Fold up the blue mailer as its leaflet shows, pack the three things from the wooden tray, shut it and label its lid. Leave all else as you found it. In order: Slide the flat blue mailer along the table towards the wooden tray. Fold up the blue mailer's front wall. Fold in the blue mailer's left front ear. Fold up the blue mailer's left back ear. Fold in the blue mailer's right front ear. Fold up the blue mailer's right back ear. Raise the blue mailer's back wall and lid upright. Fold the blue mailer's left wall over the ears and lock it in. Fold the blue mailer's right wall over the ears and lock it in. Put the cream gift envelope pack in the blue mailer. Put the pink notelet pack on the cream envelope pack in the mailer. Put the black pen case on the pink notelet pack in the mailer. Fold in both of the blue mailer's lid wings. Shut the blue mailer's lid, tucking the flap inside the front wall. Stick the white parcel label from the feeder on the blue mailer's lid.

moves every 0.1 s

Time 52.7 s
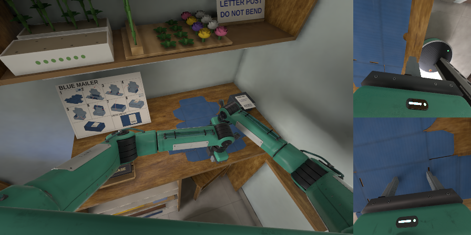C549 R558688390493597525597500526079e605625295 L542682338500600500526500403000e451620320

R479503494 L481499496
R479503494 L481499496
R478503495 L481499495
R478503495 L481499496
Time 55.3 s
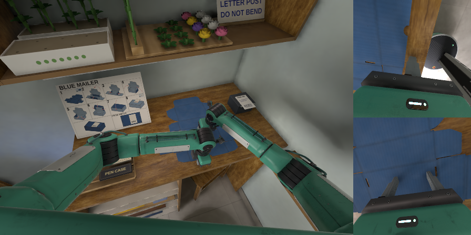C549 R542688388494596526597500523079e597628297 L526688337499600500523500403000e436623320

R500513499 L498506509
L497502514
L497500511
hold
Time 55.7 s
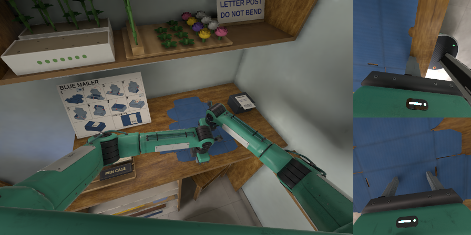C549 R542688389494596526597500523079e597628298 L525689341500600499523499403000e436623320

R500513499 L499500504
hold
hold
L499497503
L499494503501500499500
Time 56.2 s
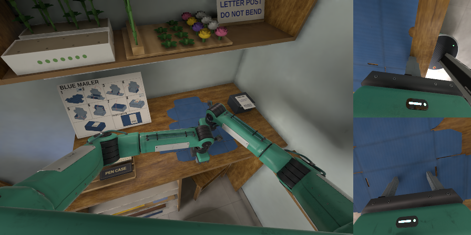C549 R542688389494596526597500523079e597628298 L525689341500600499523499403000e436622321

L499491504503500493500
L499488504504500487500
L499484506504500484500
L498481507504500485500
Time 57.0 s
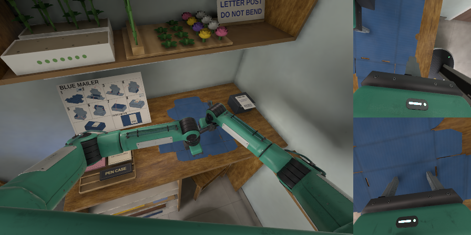C549 R542688389494596526597500522079e597628298 L524676346525596506523501403000e420621320

L494488525500498498500e496489508
L493493527499496497500
L493502528498491494500
L493511527497487492500
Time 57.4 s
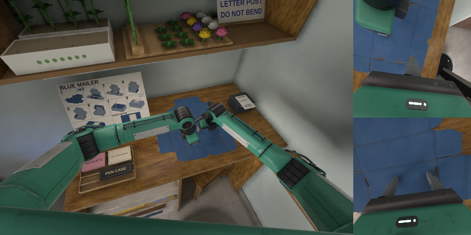C549 R542688389494596526597500522079e597628298 L521673359531595507530497405000e418619321

L494520524496484494500
L495521518495483497500
L494501497494483500500
L493479476493483503500
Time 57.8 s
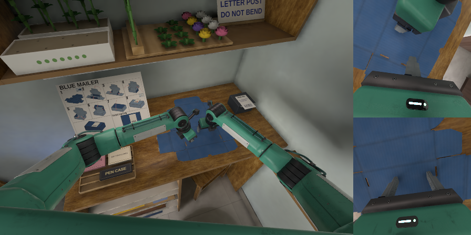C549 R542688389494596526597500522079e597628298 L519679366534594508550489414000e417623318

L492481461493484506500
L492493455494486509500
L487502460494486511500
L481507468494486511500
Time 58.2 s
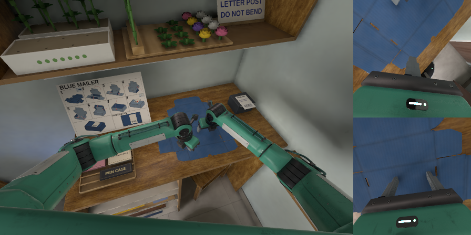C549 R542688389494596526597500522079e597628298 L515673349523597506570488429000e415625315

L477509480494486511500e496502496
L476509493495485510500
L478507516496483507500
L481505535497482503500
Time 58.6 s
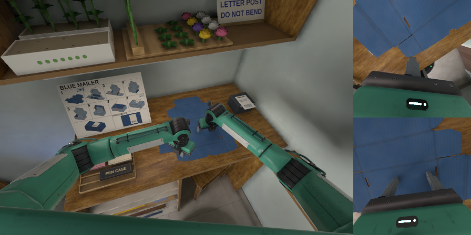C549 R542688389494596526597500522079e597628298 L504677345507600502587495451000e413626314

R500513498499500500500 L489502540499482499500
L498501538500483495500
L511500534500484492500
L523500528500484490500
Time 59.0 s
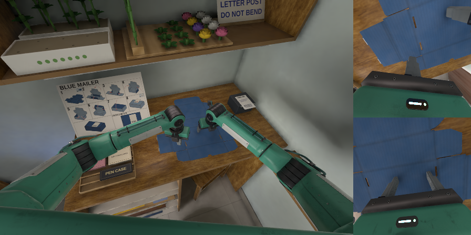C549 R543688389494596526597500522079e597628298 L503678361513599502596488476000e416626314

L531500518501485489500
L533500507500485488500e516509496
L530499497499485488500
L526499490498485489500
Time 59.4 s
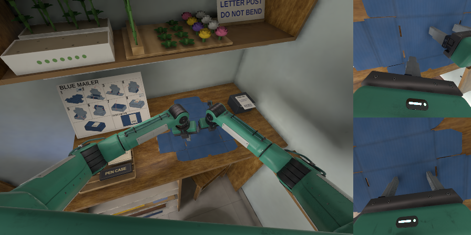C549 R542688389494596526597500522079e597628298 L515678366526596506596474496000e423630312

L518500487497484491500
L511500489496485493500
L505500494498490495500
hold
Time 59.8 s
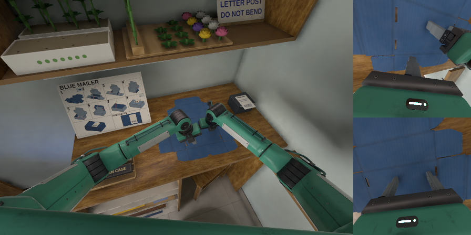C549 R542688389494596526597500522079e597628298 L522678361537592509590462520000e424635307

L500500500500500500500
hold
hold
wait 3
L500501501
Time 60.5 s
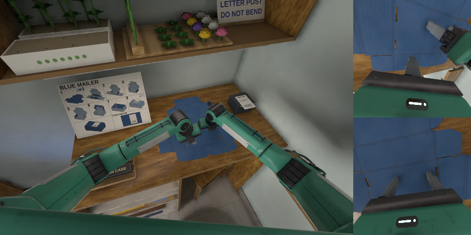C549 R542688389494596526597500522079e597628298 L522678361537592509590462520000e424635307

hold
hold
hold
L501501497501506502500
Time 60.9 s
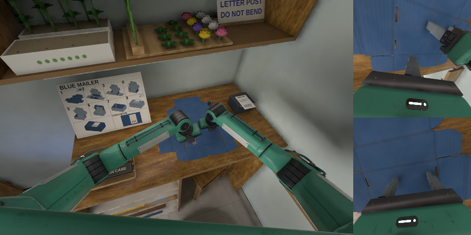C549 R542688389494596526597500522079e597628298 L522678361537592509590462520000e424635307

L502502493501512503500
L502502491502515504500
L502502490502517505500
L502502489502517505500
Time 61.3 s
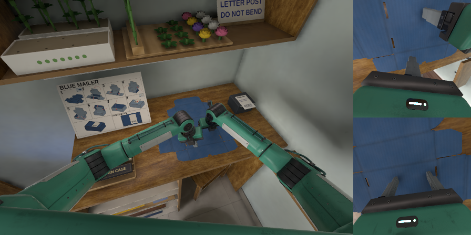C549 R542688389494596526597500522079e597628298 L523679357532595503595468495000e425633309

L502503489502517505500
L502503490503517505500
L502502490502517504500
L502502490502517504500
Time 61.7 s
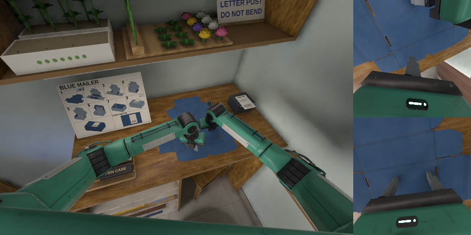C549 R542688389494596526597500522079e597628298 L524680352526597499592475470000e426631312

L502502490502518505500
L502502490502517505500e506491509
L502502490502517505500
L501502491502517505500
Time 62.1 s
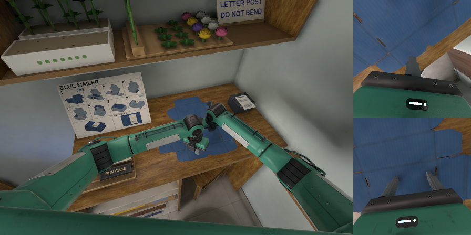C549 R542688389494596526597500522079e597628298 L525681348517598497582484446000e429628315

L501503490502517505500
L502502490503517505500
L502502490503518504500
L502502491502518504500
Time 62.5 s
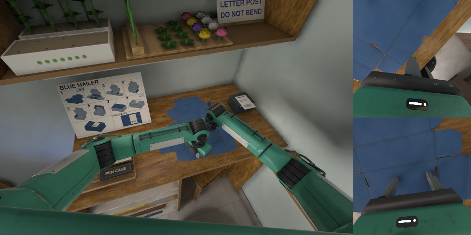C549 R542688389494596526597500522079e597628298 L526682343510600497565492425000e432626318

L501502491502517505500
L501502491502517505500
L502503491502517505500
L501510494502517505500
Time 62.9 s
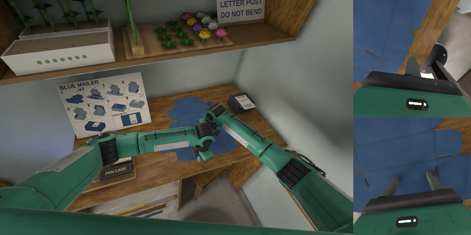C549 R542688389494596526597500522079e597628298 L527684339501600499544499410000e435623320

L499516497501516504500
L499515499500512503500
L499510500499507502500
L499505501
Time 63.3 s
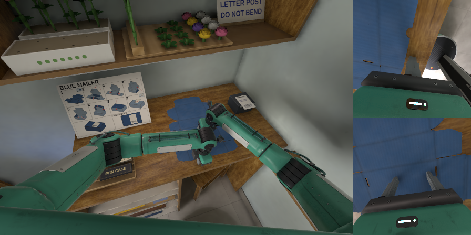C549 R542688389494596526597500522079e597628298 L526689339497600499529500404000e438623320

L499503501500500500500
hold
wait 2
R500515498 L498502507
R500516498 L496501512
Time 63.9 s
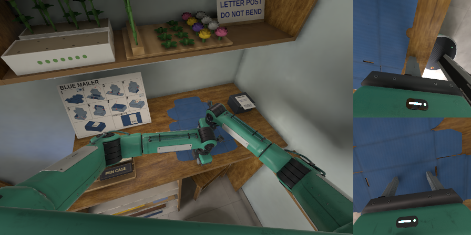C549 R542688389494596526597500522079e596628298 L526689340497600499529500404000e438623321

R500517498 L496501513500499499500
L497500509501499497500
L498499507502499494500e487499502
R500517497e499502499 L498497506503499491500
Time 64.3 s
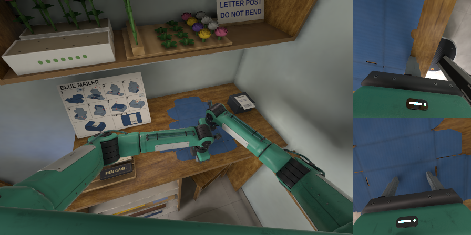C549 R542688390494596527598500522079e596628299 L525689342502600499529499404000e435622321

L498494507504499487500
L499492507505500484500
L499489508506501483500
L499486509506502485500
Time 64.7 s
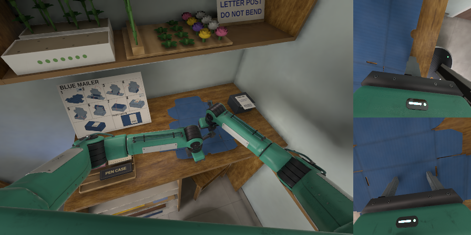C549 R542688390494596527598500522079e597627299 L525686343523597505528498404000e423624318

L499489508504501490500
L500494506502500496500
L500498505
hold
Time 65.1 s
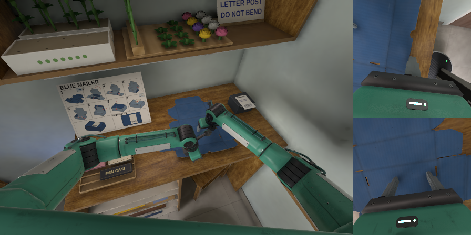C549 R542688390494596527598500522079e597627299 L525684344531595506525498403000e419625317

L500498505502500500500
L497494507503506499500
L495489509505511499500
L495485512504508500500
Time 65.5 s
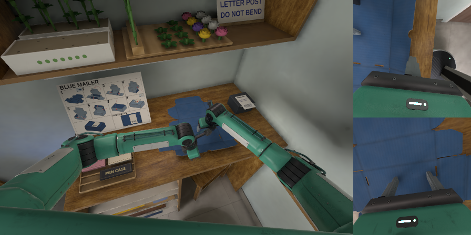C549 R542688390494596527598500521079e597627299 L524681345533594506515501401000e417623318

L495483515501502501500
L495482520500498502500
L494484524499495503500
L493488528498493502500
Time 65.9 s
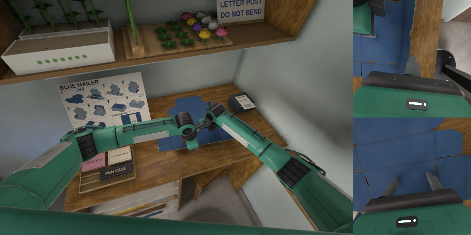C549 R542688390494596527598500521079e597628299 L522674353530595506518500402000e417618322

L493493530498491501500
L492503530498488497500
L492512530497485494500
L493521527495483495500
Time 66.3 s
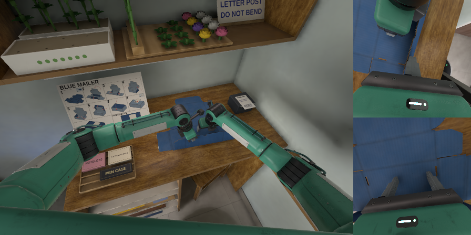C549 R542688390494596527598500521079e597627299 L520674364534594507533495406000e417618322

L494523520494483497500
L493503499494482500500
L491483476494482504500e488499498
L490483461493483507500e489499498
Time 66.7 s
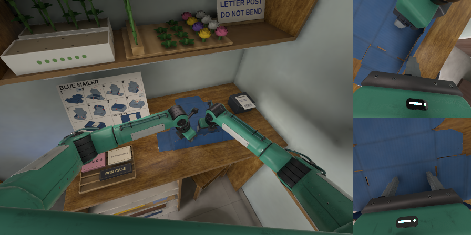C549 R542688389494596527598500521079e597627298 L517675363532594507555487418000e416620319

L490493456493484509500
R501515495 L486502459494485511500
R501513495 L480506468494486511500
L477508480495485511500
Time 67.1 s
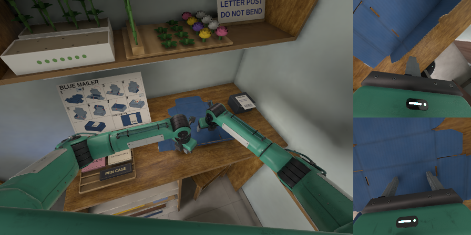C549 R542688389494596527598500521079e597627298 L509676345515599503576491436000e413623316

L477508490496486510500
L486505496497491506500
hold
hold
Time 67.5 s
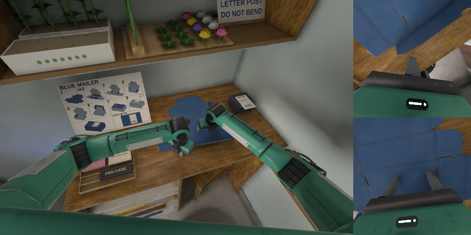C549 R542688389494596527598500521079e597627298 L505677344507600502584495445000e412624315

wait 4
L501500499
hold
hold
hold
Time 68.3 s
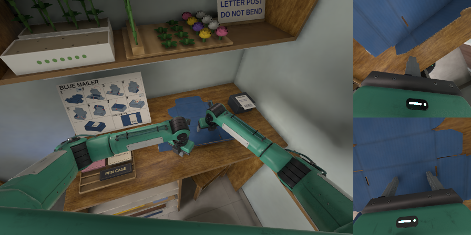C549 R542688389494596527598500521079e597627298 L505677343507600502583495445000e413624315

L491501520499493501500
L484503539499485502500
L488502543499482499500
L499501537500483495500
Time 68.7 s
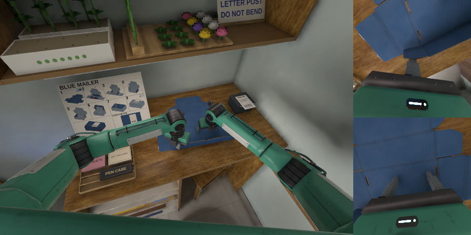C549 R542688389494596527598500521079e597627298 L501678354506600501591495458000e413623316

L512500533500483492500
L523500528500484490500e517502503
L530499518500485489500
L533499507500485488500
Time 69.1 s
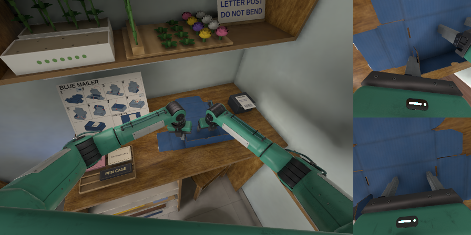C549 R542688389494596527598500521079e597627298 L509678368520598503597480485000e419624317

L531500495499485488500
L526500489498485489500
L518500487497484491500
L510500488496484493500
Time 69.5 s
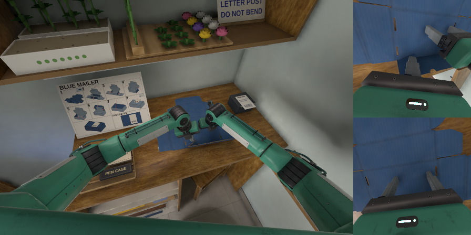C549 R542688389494596527598500521079e597627298 L519678365533594506594466505000e423631311

L505500492497490496500
hold
hold
hold
hold
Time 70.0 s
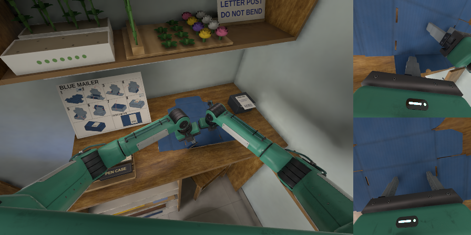C549 R542688389494596527598500521079e597627298 L521678363537593508591462518000e423633309

L501499498
L500498498501500500500
L496492513503499501500
L488485530504497503500
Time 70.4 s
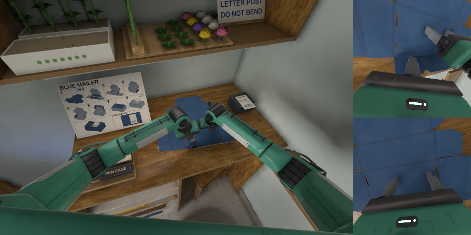C549 R542688389494596527598500521079e597627298 L520676367536593511591463518000e422632310

L475481536506496508500e495481518
L463483535508496512500e488478518
L456491534508497514500
L454501533507498514500
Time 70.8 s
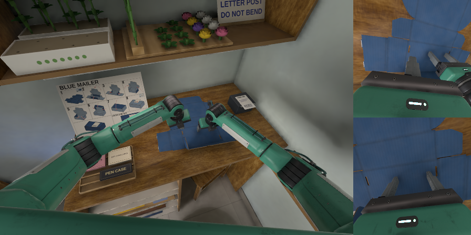C549 R542688389494596527598500521079e597628298 L503671382518596523596477519000e418624316

L454510531507498513500
L456516530507498513500
L462526525506499513500
L472534519505499512500
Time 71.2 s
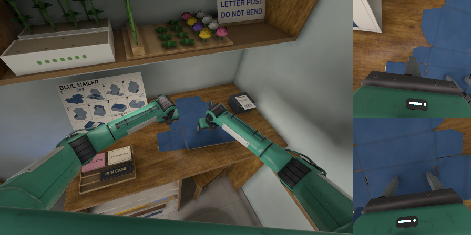C549 R542688389494596527598500521079e597627298 L485680394499595532598495520000e414621318

L486532510503500508500e509503501
L498525503501500504500e511503501
L508514501501500502500
L514505501
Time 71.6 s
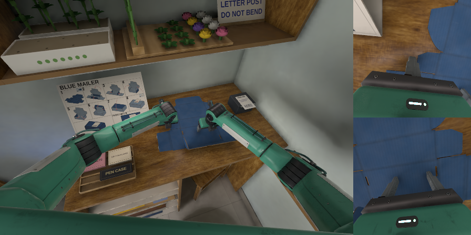C549 R542688389494596527598500521079e597628298 L484688397493594534598500520000e418622318

L514503501
L510500501
L508496501
L508491501
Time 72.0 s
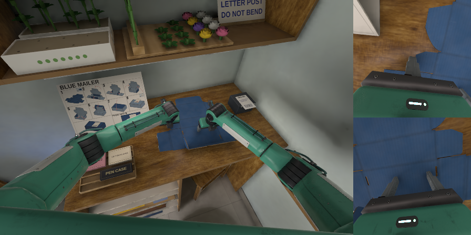C549 R543688389494596527598500521079e598627298 L486687397491594533598502520000e421622319

L510485501
R500513496 L511482501
L514482501500500493500
L517484502499500488500
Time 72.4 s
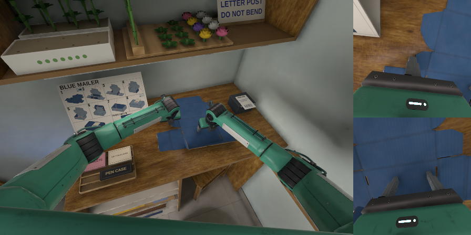C549 R543688389494596527598500521079e598627298 L488680397496594533598497521000e420620320

L522489503499501484500
L529493505499501482500
L537501506498501482500e512504499
L538503508499501483500
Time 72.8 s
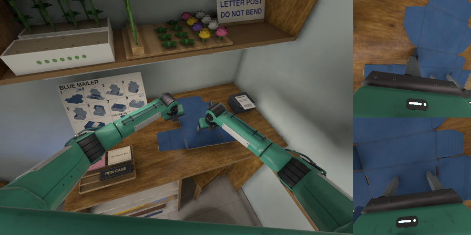C549 R542688389494596526598500521079e597627298 L500678400520593531594473520000e421622319

L535509507500502484500
L529516505499502486500
L521519503499501491500
L513517502
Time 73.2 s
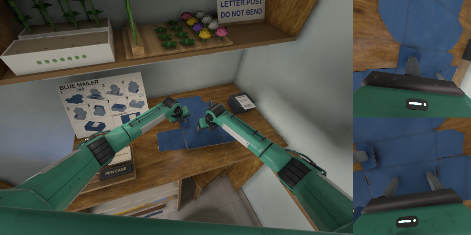C549 R542688389494596526598500521079e597627298 L512685402536589529589458518000e429625317

L506511501
hold
hold
R502497498498501500485 L502490499
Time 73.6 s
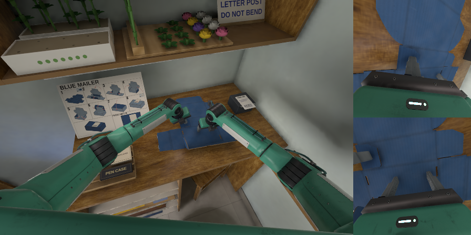C549 R543688389495596526598500521078e597627298 L512686402536589529589458518000e431625318

R505481498498503500467 L504477494499501501525
R512465494497503499500 L507476475495503506500
R518459485494501499482 L509483458492503510500e501494505
R523462478492500498500 L506490468494502508500
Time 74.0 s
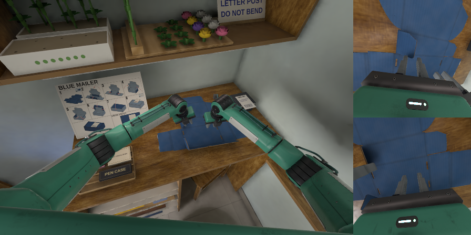C550 R549674384497598520598500518029e603624297 L516677390528594521593468518025e429624317

R526468474492500498489 L502497487498501504517
R529481469492500497500 L503503495500500506500
R530492465493500496491 L507506495501499511521
R531497461494500496500 L511506494502499514500
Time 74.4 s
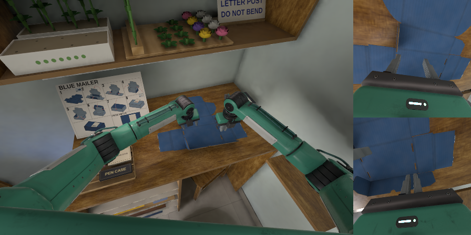C550 R561666370501600509598497518008e614621292 L518679388516596521596480518063e433622319

R532499460494501496492e528494479 L512506492503499516518
R530505463495501496500 L511505492503499516500
R527512468495500497500 L509506494503500513500
R518524479 L504511497502500507500
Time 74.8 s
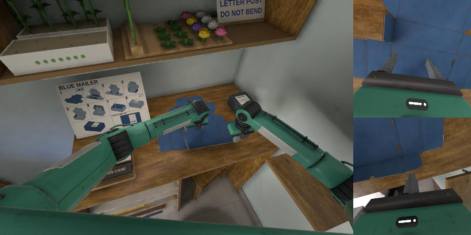C549 R574670356506600502598494517000e625619282 L522682386496597526598499519080e445619321

R510530492499500499500 L500516498
R503520498 L498515499
R499506501 L498511500500500500500
R499500511500500501500 L499510499
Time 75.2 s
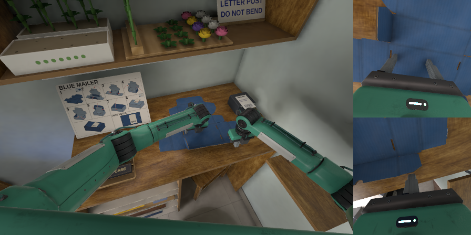C550 R575677355507600502598493518000e626621278 L523687386495597525598500519080e449620320

R499501522 L500514498
R498502528499500502500 L499515498
R497504531499500503500
R494502532499500506500 L499515498
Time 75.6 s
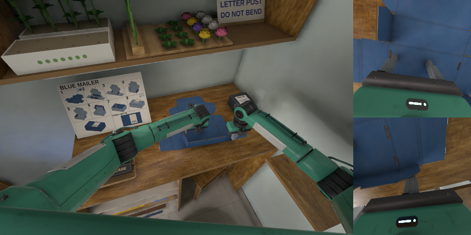C549 R575678369502600500598498518000e620621287 L523687387495596526598500519080e450621321

R487500530498500510500
R476499525498500513500
R467498519498500513500
R465499506498500513500
